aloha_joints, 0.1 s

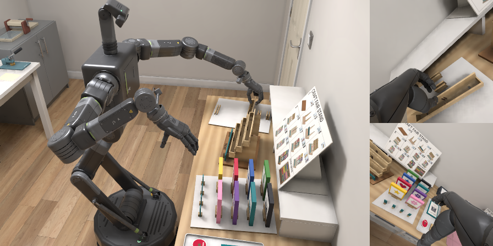R joints -19 86 46 118 83 -82 24, 376 -429 362, 0 0 -100, 100 1 0, 96, tips 15 -12 123, 21 106 124, 4 106 125, -13 107 122, -28 104 102. L joints 81 38 -104 46 98 -34 1, 667 363 99, 0 1 -100, -99 13 0, 16, tips 15 -32 124, 23 -63 125, 7 -63 125, -10 -40 66, -21 -39 60. Torso joints 375. Base. Camera 563 -1367 1128, -14 81 -57, 99 16 -1
[1.414, 0.660, -1.808, 0.800, 1.704, -0.602, 0.012, 0.16, 0.015, -0.032, 0.124, 0.023, -0.063, 0.125, 0.007, -0.063, 0.125, -0.010, -0.040, 0.066, -0.021, -0.039, 0.060, -0.334, 1.496, 0.810, 2.051, 1.457, -1.434, 0.425, 1.00, 0.015, -0.012, 0.123, 0.021, 0.106, 0.124, 0.004, 0.106, 0.125, -0.013, 0.107, 0.122, -0.028, 0.104, 0.102, 0.375, 0.000, 0.000, 0.000]

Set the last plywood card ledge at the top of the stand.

[1.409, 0.660, -1.809, 0.802, 1.697, -0.593, 0.018, 0.16, 0.015, -0.032, 0.124, 0.023, -0.063, 0.125, 0.007, -0.063, 0.125, -0.010, -0.040, 0.066, -0.021, -0.039, 0.060, -0.333, 1.495, 0.811, 2.052, 1.457, -1.436, 0.424, 1.00, 0.015, -0.012, 0.123, 0.021, 0.106, 0.124, 0.004, 0.106, 0.125, -0.013, 0.107, 0.122, -0.028, 0.104, 0.102, 0.375, 0.000, 0.000, 0.000]
